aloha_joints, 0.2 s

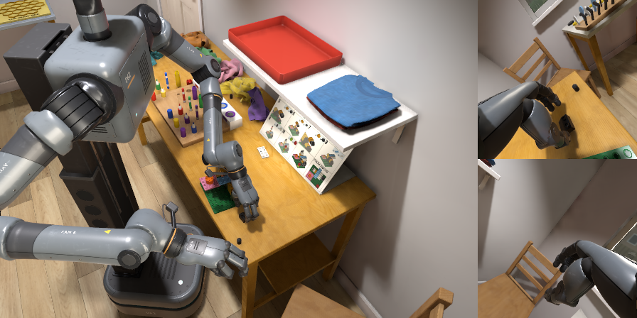R joints -50 53 32 129 -139 25 -153, 419 -413 298, 47 -6 -88, 87 -15 47, 44, tips 17 16 124, 26 77 125, 6 77 125, -13 40 67. L joints 36 30 -86 95 11 -40 48, 427 -79 52, 0 0 -100, -64 77 0, 53, tips 17 -13 124, 27 -83 125, 6 -82 125, -13 -40 66. Torso joints 773. Base. Camera 465 -776 1045, -5 69 -72, 100 8 1
[0.631, 0.515, -1.494, 1.659, 0.189, -0.705, 0.844, 0.55, 0.017, -0.013, 0.124, 0.027, -0.083, 0.125, 0.006, -0.082, 0.125, -0.013, -0.040, 0.066, -0.879, 0.924, 0.553, 2.257, -2.435, 0.433, -2.677, 0.46, 0.017, 0.016, 0.124, 0.026, 0.077, 0.125, 0.006, 0.077, 0.125, -0.013, 0.040, 0.067, 0.773, 0.000, 0.000, 0.000]

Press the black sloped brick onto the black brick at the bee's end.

[0.625, 0.513, -1.493, 1.647, 0.181, -0.690, 0.843, 0.48, 0.017, -0.016, 0.124, 0.027, -0.078, 0.125, 0.006, -0.077, 0.125, -0.013, -0.040, 0.066, -0.879, 0.924, 0.552, 2.257, -2.434, 0.433, -2.677, 0.47, 0.017, 0.016, 0.124, 0.027, 0.077, 0.125, 0.006, 0.077, 0.125, -0.013, 0.041, 0.066, 0.773, 0.000, 0.000, 0.000]
